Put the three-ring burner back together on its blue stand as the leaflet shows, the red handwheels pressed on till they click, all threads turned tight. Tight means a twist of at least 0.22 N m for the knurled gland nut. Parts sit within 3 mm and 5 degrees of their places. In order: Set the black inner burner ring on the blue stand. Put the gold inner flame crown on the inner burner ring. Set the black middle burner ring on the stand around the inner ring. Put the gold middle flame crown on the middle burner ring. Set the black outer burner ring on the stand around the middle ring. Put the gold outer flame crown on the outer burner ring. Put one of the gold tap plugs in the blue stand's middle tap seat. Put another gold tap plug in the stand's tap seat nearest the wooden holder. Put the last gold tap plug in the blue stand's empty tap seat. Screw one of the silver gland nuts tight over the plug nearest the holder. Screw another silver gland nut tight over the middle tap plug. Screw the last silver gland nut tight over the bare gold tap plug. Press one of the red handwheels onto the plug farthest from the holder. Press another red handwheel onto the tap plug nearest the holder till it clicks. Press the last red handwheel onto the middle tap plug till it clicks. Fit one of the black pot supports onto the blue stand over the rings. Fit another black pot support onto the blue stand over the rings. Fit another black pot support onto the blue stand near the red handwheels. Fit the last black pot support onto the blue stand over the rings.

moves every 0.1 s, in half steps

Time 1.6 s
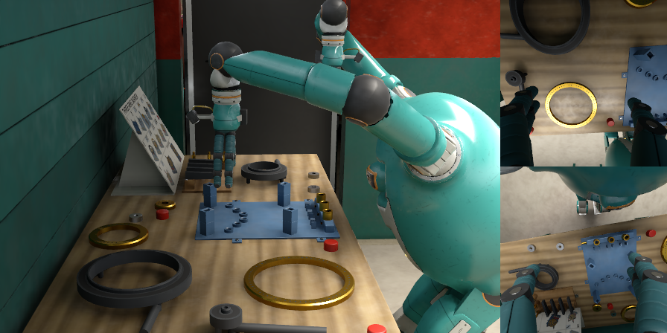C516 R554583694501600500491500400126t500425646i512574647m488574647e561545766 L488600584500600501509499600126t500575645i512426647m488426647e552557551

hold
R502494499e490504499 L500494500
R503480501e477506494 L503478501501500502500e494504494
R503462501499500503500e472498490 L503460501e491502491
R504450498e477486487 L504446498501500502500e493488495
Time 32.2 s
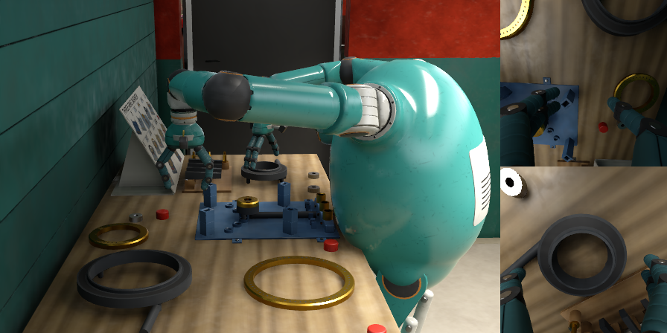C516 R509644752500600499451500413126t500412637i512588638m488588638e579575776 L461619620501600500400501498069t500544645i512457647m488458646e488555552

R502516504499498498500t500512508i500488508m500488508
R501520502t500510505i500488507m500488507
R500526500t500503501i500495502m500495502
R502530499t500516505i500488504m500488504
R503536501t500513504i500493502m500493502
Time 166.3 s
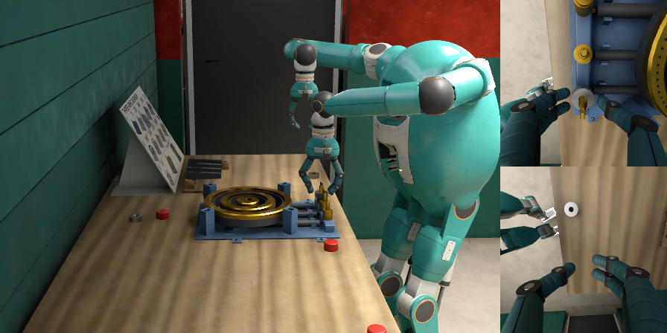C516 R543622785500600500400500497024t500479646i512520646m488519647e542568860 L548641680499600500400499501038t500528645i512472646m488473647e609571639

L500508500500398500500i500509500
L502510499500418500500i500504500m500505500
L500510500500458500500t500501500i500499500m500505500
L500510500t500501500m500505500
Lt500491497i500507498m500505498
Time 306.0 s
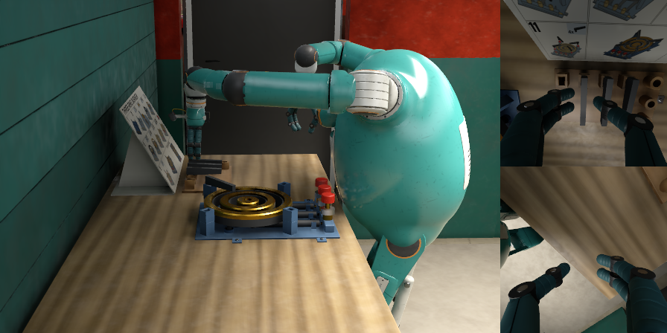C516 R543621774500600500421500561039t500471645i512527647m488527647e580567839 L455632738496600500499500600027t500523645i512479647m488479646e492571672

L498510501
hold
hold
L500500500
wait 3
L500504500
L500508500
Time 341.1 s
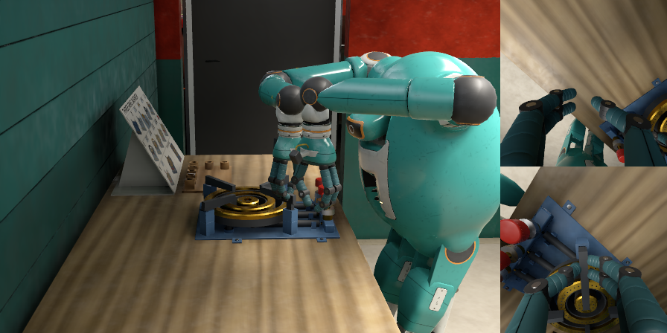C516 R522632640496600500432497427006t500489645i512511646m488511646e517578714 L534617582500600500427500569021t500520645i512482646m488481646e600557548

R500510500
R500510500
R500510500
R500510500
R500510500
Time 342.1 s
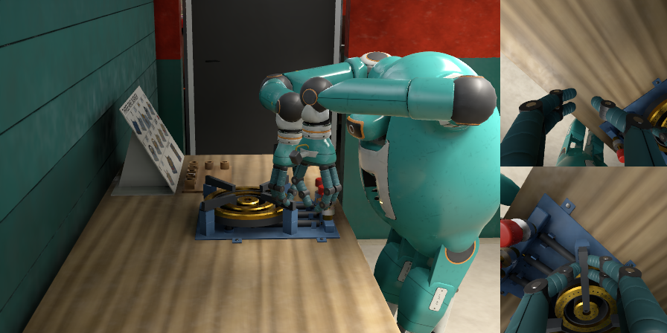C516 R522636640496600500432497427005t500489645i512511646m488511646e517580714 L534618582501600500428500569021t500520645i512482646m488481646e599557548

hold
hold
hold
Rt500523488i500481490m500480491
R500500500t500509496i500492497m500492497
Rt500499500i500501500m500501500
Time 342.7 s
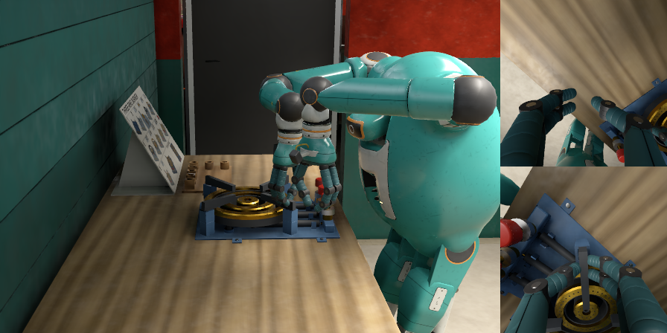C516 R522636640496600500432497427007t500488645i512512646m488512647e517580714 L534617582500600500428500569021t500520645i512482646m488481646e600557548

Rt500498500i500502500m500502500
Rt500497500i500503500m500503500
Rt500497500i500504500m500504500
Rt500494500i500505500m500505500
hold
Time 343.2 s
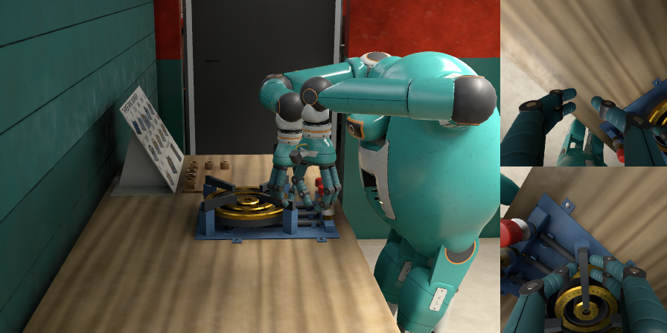C516 R522636640496600500432497427018t500482645i512517646m488517647e517580714 L534617582500600500427500569021t500520645i512482646m488481646e600557548

Rt500497500
hold
R500496500
R500484500t500494500i500506500m500506499
R500462500t500486500i500514500m500514499
R500440500m500513500
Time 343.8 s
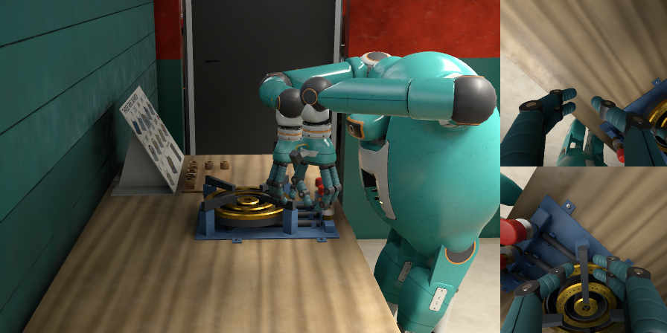C516 R522633640496600500432497427032t500475645i512524646m488524646e517578714 L534617582500600500428500569021t500520645i512482646m488481646e600557548

R500420500t500491500
R501410502i500504500
R500416500
R500434500
R500460500
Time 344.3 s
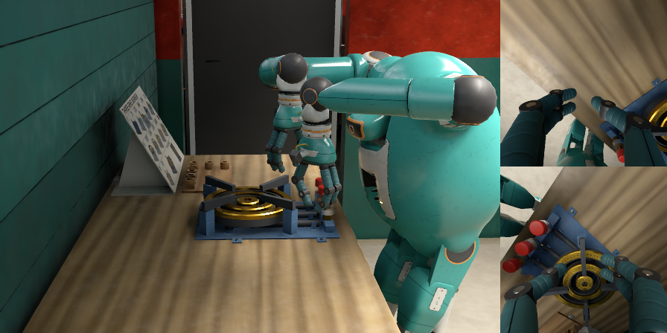C516 R522613640496600499432497427049t500466645i512533646m488532647e517567713 L534617582500600500427500569021t500520645i512482646m488481646e600557548

R500480500
hold
hold
hold
hold
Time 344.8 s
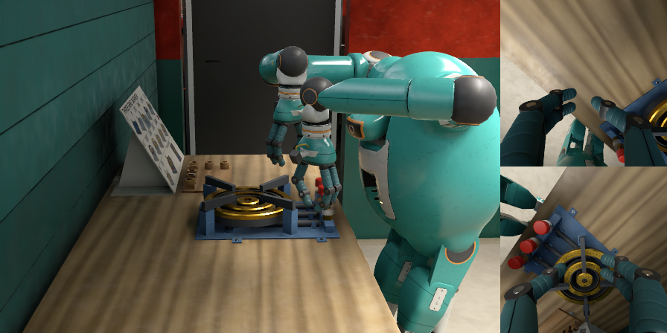C516 R522609640496600500432497427049t500466645i512533646m488532647e517565713 L534617582500600500428500569021t500520645i512482646m488481646e599557548

hold
hold
hold
hold
hold
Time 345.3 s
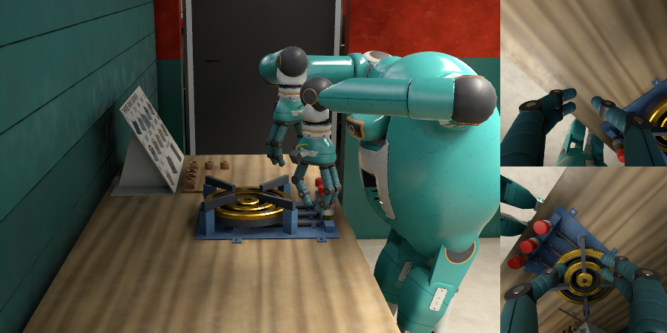C516 R522609640496600500432497427049t500466645i512533646m488532647e517566713 L534617582500600500428500569021t500520645i512482646m488481646e600557548

done
